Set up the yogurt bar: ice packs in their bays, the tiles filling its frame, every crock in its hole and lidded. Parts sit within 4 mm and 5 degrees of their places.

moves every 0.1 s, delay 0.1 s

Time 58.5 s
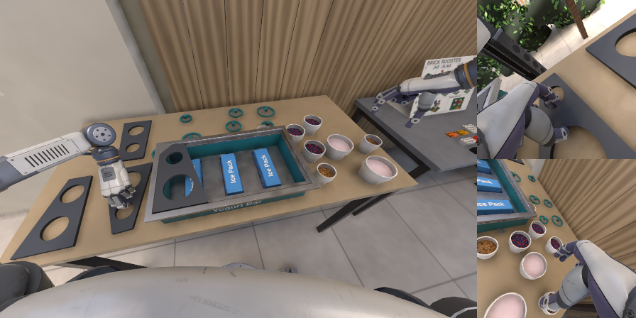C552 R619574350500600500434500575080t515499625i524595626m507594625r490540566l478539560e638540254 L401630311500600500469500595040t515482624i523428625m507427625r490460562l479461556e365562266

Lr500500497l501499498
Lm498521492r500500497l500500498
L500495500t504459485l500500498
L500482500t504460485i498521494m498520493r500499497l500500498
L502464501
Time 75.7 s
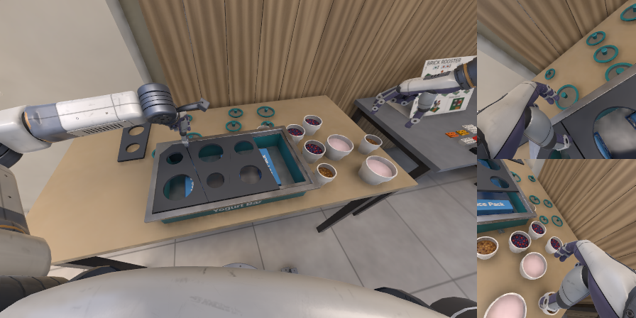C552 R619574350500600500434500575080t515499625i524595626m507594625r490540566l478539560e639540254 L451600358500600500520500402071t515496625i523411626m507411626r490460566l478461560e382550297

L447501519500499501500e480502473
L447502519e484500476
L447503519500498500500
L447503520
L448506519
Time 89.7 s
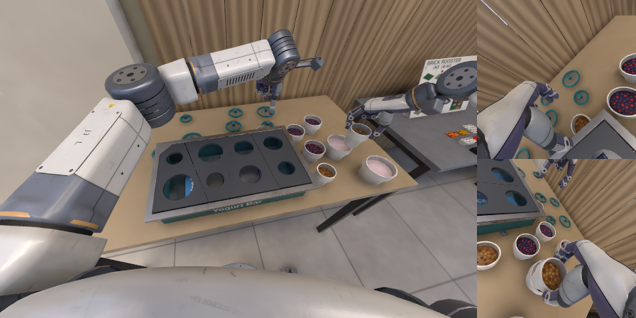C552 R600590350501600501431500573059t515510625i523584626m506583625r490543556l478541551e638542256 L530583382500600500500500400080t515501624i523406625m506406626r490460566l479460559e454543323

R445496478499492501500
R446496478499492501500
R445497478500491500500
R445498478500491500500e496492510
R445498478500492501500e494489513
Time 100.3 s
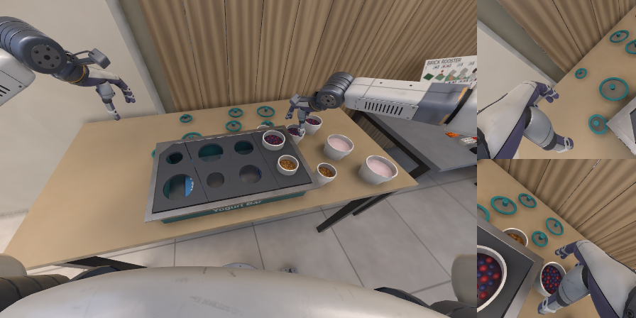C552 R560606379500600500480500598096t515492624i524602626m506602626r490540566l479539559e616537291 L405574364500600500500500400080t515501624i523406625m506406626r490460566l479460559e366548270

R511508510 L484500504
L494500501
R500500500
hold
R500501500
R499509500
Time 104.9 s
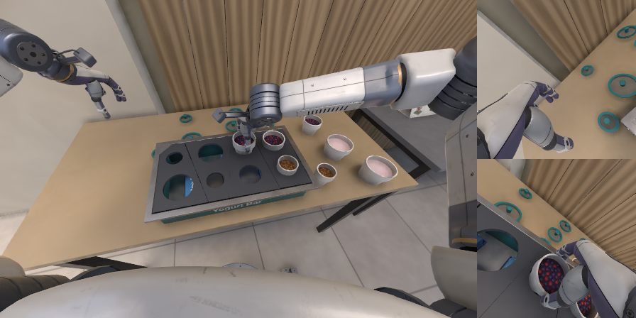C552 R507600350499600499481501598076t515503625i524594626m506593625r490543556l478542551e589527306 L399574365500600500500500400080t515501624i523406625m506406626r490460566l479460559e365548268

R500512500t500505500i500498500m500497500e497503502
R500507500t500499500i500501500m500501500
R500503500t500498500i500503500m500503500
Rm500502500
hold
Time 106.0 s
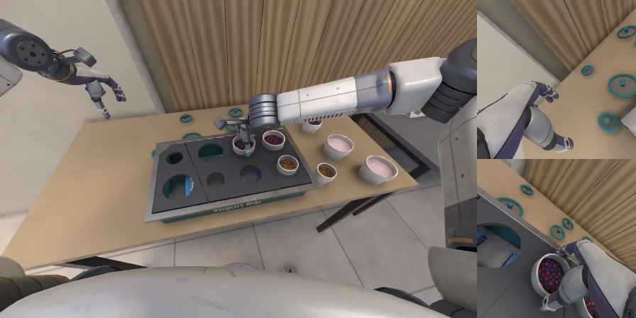C552 R507602350499600499481501598091t515494625i524600626m506600625r490542561l478540555e589527306 L399574365500600500500500400080t515501624i523406625m506406626r490460566l479460559e365548268

R505473500t500495499i500506499m500506500l501498503
R513478501t500496499r500500502l501499504
R528485504r500500502l501500502
R543491506r500500502e534497480
R553498507500500499500r500500502l500500501e540501476
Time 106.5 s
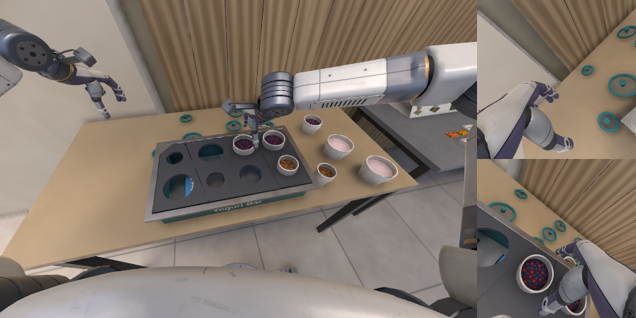C552 R515592351499600499481500598096t515489623i524604625m506606625r490541564l479539559e595523302 L399574365500600500500500400080t515501624i523406625m506406626r490460566l479460559e365548268

R556503507e541506474
R557507507r500499501e540511472
R557508508e539512470
R555509508e534513471
R556510508501500500500e530512471
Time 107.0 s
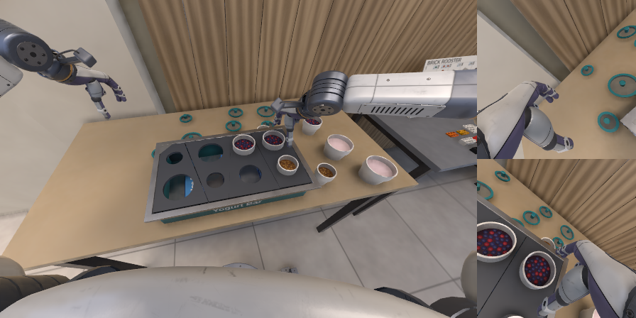C552 R546595355500600499480501598096t515488623i524604625m506606625r490540566l479539560e619528285 L399574365500600500500500400080t515501624i523406625m506406626r490460566l479460559e365548268

R556511508
R556511508
R555512507
R555512508
R556512508e514510478
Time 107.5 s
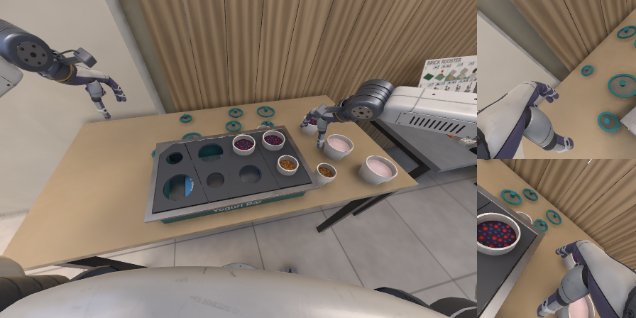C552 R575601359500600500480500598096t515488623i524604625m506606625r490540566l479539560e631536271 L399574365500600500500500400080t515501624i523406625m506406626r490460566l479460559e365548268

R555512508e511507481
R555511508
R552511507
R542509506
R530506504
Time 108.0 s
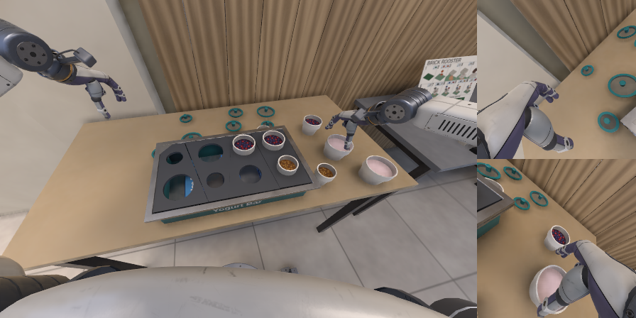C552 R600606362500600500480500598096t515488623i524604625m506606625r490540566l479539560e635540264 L399574365500600500500500400080t515501624i523406625m506406626r490460566l479460559e365548268

R516503502
R505501501
hold
hold
R500511500
R500520499
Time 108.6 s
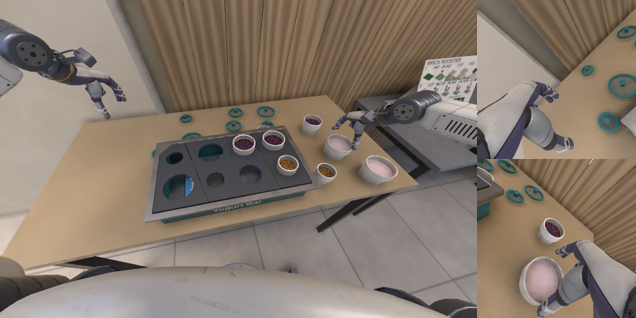C552 R605608363500600500480500598096t515488623i524604625m506606625r490540566l479539560e636542263 L399574365500600500500500400080t515501624i523406625m506406626r490460566l479460559e365548268

R500523499
R499517500e498501505
R500510500
R500504500
hold
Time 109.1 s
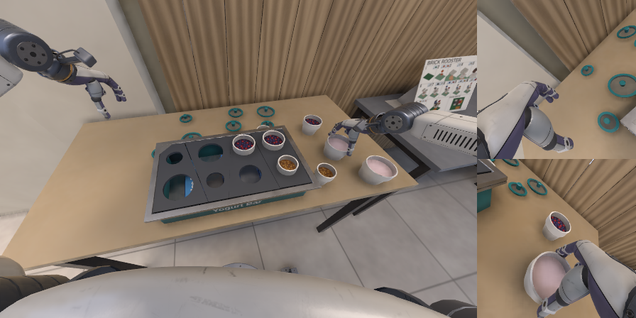C552 R605616363500600500480500598096t515487623i524604625m506606625r490540566l479539560e635543265 L399574365500600500500500400080t515501624i523406625m506406626r490460566l479460559e365548268

Rt501501500i501500500m500495500
hold
Rm500495500
R500500500t500503501i499499500m501500500
Rt500515504i499495502m500496501r500500499l500501499
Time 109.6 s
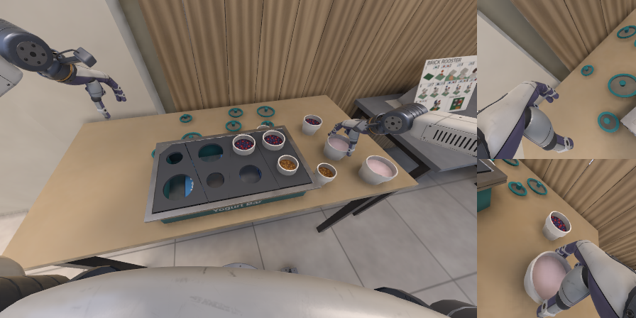C552 R605616363500600500480500598096t515487623i524604625m506601625r490540566l479539560e635543265 L399574365500600500500500400080t515501624i523406625m506406626r490460566l479460559e365548268

Rt500525504i499491502m500492500r500500497l501500498
Rt501531504i500489503m500488500l501500497
Rt501528503i499487503m500487500r500500497l501501497
Rt501526503r500500497l501500497
Ri499485504r500500497l500500498
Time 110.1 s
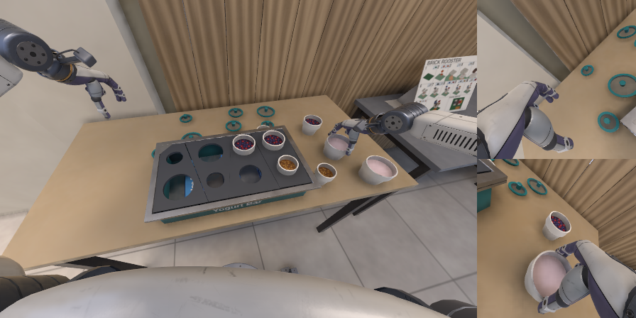C552 R605616363500600500480500598096t515492624i524604625m506602625r490540562l479539556e635543265 L399574365500600500500500400080t515501624i523406625m506406626r490460566l479460559e365548268

Rr500500497l500500498
R500499500
R500487500t500526503r500501497l500501498
R497472499
R489457499
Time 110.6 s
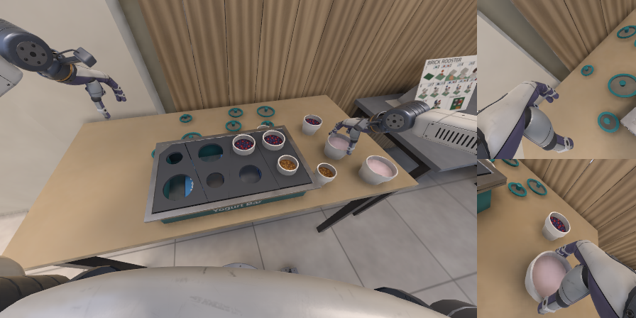C552 R605613363500600500481500598096t515492624i524604625m506601625r491541558l479540553e635543264 L399574365500600500500500400080t515501624i523406625m506406626r490460566l479460559e365548268

R479449497m500486500r499501499l500501499
R468452495e497483501
R460459494e494480506
R453468493t501526503i499487503r500501499l500501499
R449474493
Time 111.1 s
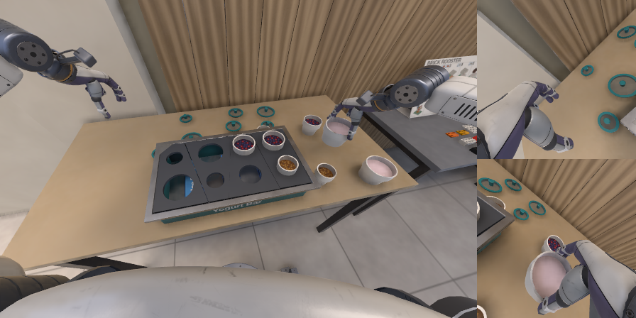C552 R588590360500600500481500598096t515491624i524603625m506601625r490542556l478541551e634534264 L399574365500600500500500400080t515501624i523406625m506406626r490460566l479460559e365548268

R447479492
R446482492e484481520
R444486491e480479523
R443489491e478481525
R443492491e475483527
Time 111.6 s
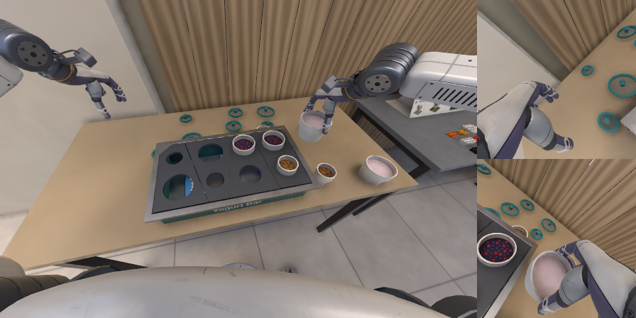C552 R560582356500600500481500598096t515491624i524603625m506601625r490542556l478542551e625525275 L399574365500600500500500400080t515501624i523406625m506406626r490460566l479460559e365548268

R443493492e472483528
R444494492e468483528
R442495491500499500500e465483528
R443495491e462484527
R443495491e459487527
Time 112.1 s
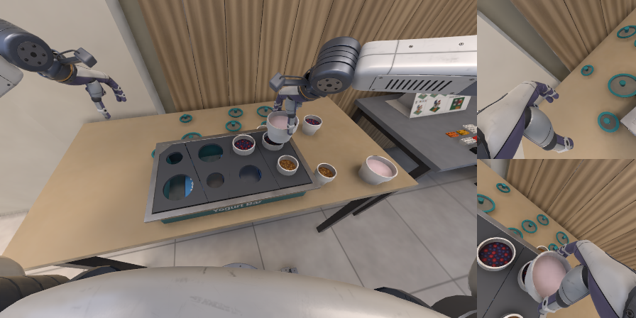C552 R534580353501600500480500598096t515491624i524603625m506601625r490542556l478542551e613518286 L399574365500600500500500400080t515501624i523406625m506406626r490460566l479460559e365548268

R443496491e456488525
R442498491e453489524
R443499491e451491521
R443501491e448494520
R443504491e448497518
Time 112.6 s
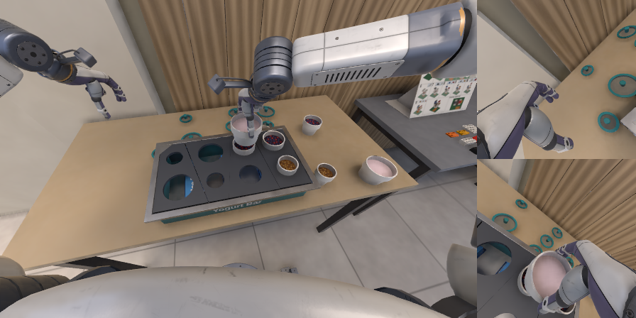C552 R502579348501600500480500598096t515491624i524603625m506601625r490542556l478542551e585511301 L399574365500600500500500400080t515501624i523406625m506406626r490460566l479460559e365548268

R445506492e448499515
R447513492
R454518493
R468522495
R483521497
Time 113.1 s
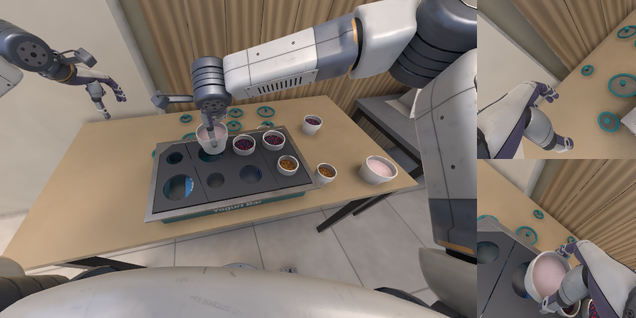C552 R477587344501600500480500598096t515491624i524603625m506601625r490542556l478542551e562514308 L400574365500600500500500400080t515501624i523406625m506406626r490460566l479460559e365548268

R495513499
R499504499
hold
Rt500525503i498487503r500501500
R500500500
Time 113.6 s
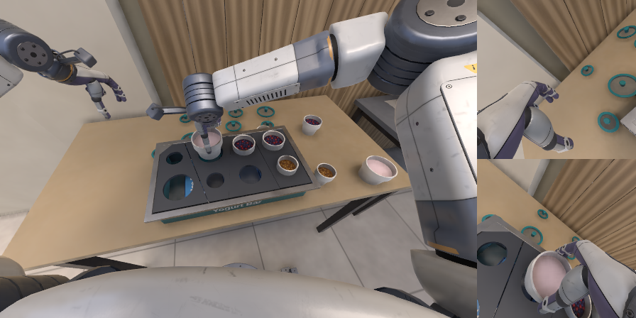C552 R475590344500600500480500598096t515491624i524603625m506601625r490543556l478542551e560516309 L399574365500600500500500400080t515501624i523406625m506406626r490460566l479460559e365548268

R501506500
R502513500e497503501
R501519500
R500521500
R500521500
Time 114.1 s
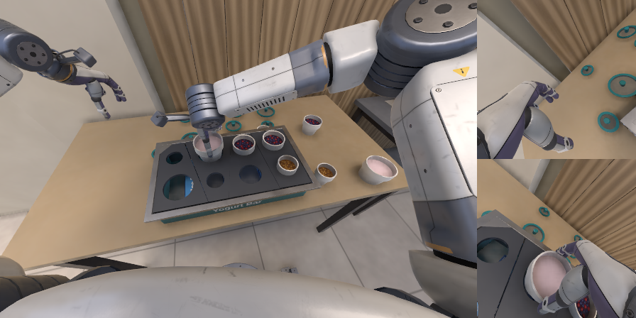C552 R476597344500600500480500598096t515491624i523603625m506601625r490543556l478542551e559519310 L399574365500600500500500400080t515501624i523406625m506406626r490460566l479460559e365548268

R500517500t500518503i500490503m501490501
R500512500t500506501i500497501m500496500
R500507500t500499500i500501500m500501500
R500503500t500497499i499502499m500503500
Rt500498499m500504500
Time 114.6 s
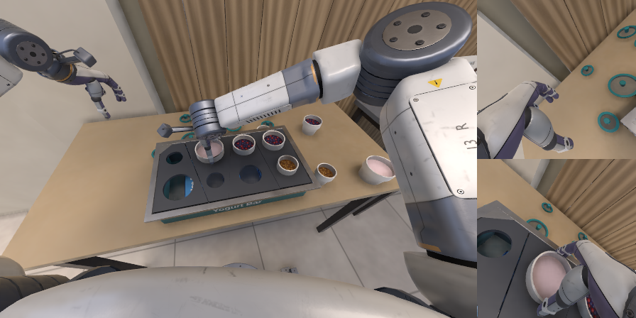C552 R476603344500600500480500598096t515488623i524605625m506603626r490543556l478542551e558523311 L399574365500600500500500400080t515501624i523406625m506406626r490460566l479460559e365548268

hold
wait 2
Ri501503499
hold
hold
Ri500501500r500499502l500499501
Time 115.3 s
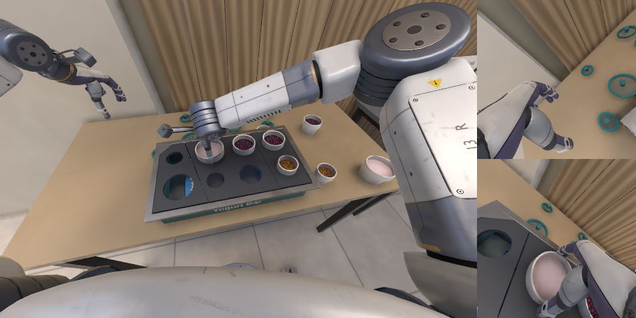C552 R476603344500600500480500598096t515487622i524607624m506605625r490543556l478542551e558523311 L399574365500600500500500400080t515501624i523406625m506406626r490460566l479460559e365548268

R500500500m500501500r500497503l500498504
Rt500500501i500499501r500498506l501497504
Rr500499505l501499505
hold
Rr500500502l500500503
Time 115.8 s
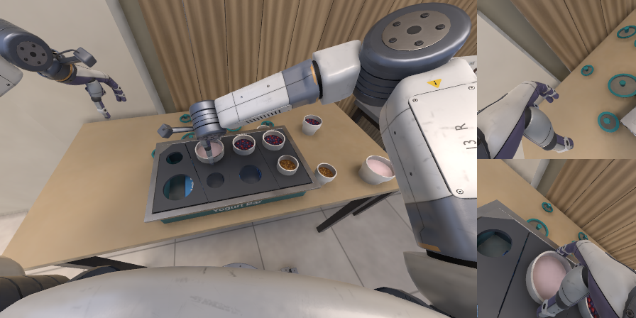C552 R476603344500600500480500598096t515487622i524605625m506606625r490541562l479539557e558523311 L399574365500600500500500400080t515501624i523406625m506406626r490460566l479460559e365548268

Rr500500502
Ri500501500r500500502
Rr500500502l501500501
hold
R500496500
R500486500
R501479501500501499500t500504502i500496501m500496500e502486495
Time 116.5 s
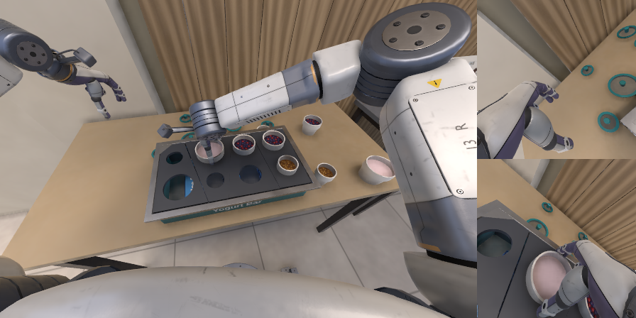C552 R476602344500600500480500598096t515487623i524606624m506606625r490541565l479539559e558522311 L399574365500600500500500400080t515501624i523406625m506406626r490460566l479460559e365548268

R505480502e504486495
R512486506500502500500i500498501e511491496
R526492513500503500500e523496497
R538495519500505500500e531497496
R546497523500506500500e536498495
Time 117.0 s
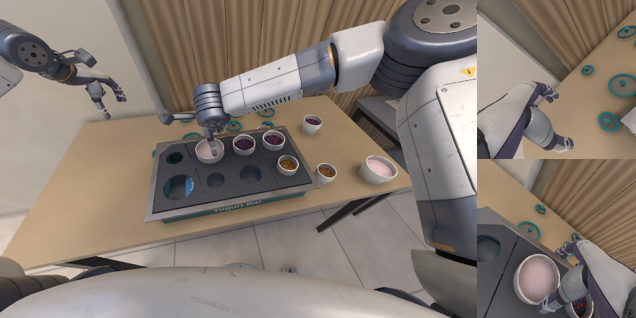C552 R481595347501600500483500598096t515491624i524603625m506602625r490541565l479539559e563518309 L399574365500600500500500400080t515501624i523406625m506406626r490460566l479460559e365548268

R550499524500507500500e536501494
R550499525500507500500e536503493
R551499525500507500500e535503491
R551500525500507500500e533503491
R550500524500507500500e530504491
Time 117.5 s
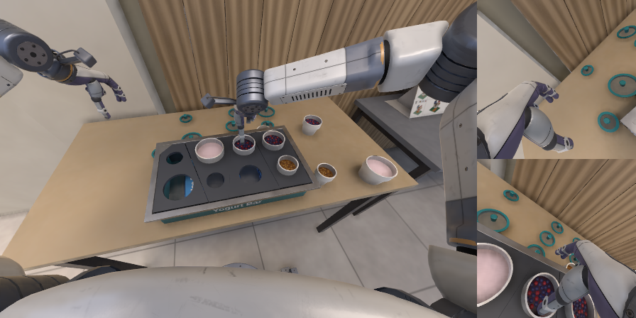C552 R506594359501600500494500600096t515491624i524603625m506602625r490541565l479539559e581518306 L399574365500600500500500400080t515501624i523406625m506406626r490460566l479460559e365548268

R550500525500507500500e529505490
R549500525500506500500e525505490
R549500525500506500500
R550499524500507500500
R550501524500507500500
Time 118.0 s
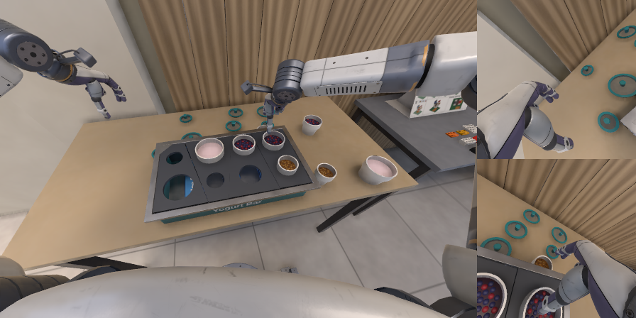C552 R534594373500600500507500600096t515491624i524602625m506602625r490541565l479539559e598522300 L399574365500600500500500400080t515501624i523406625m506406626r490460566l479460559e365548268

R550501525500507499500e515506493
R550502525500507499500e513506494
R549503524500507500500e512508495
R550505524500507500500e511511496
R550507525501507500500e508511498
